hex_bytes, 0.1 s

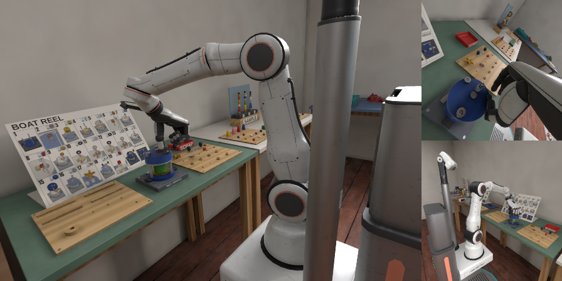R -181 308 873, 0 100 -1, 55 1 84, 13, tips 20 40 155, 25 88 156, 9 62 105, -14 57 93, -30 56 84. Base. Camera 426, -2 30 95, 100 8 0

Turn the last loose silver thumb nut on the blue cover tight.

85081F803800800800EC081380E80780680480D800800800800800800800800800800800800
